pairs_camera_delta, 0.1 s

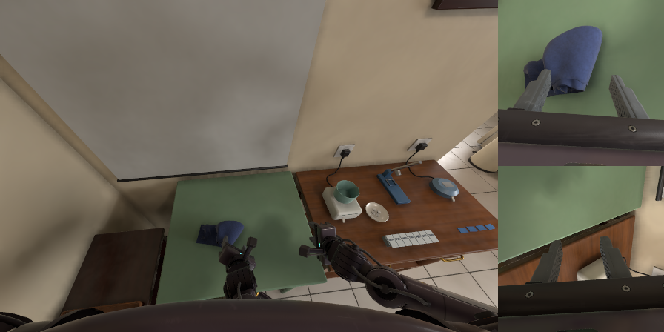R 228 236 646, -7 1 100, -9 -100 0, 45. L -53 290 666, -16 -6 99, 83 53 17, 70. Base. Head 0 50. Camera 1562, 0 -65 -76

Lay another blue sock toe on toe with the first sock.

R: position x=+0 y=+0 z=+0 | L: position x=+7 y=-10 z=+13 rotation rx=+0.0 ry=+1.9 rz=+2.3 | base forward=+0 left=+0 turn_left=+0.0
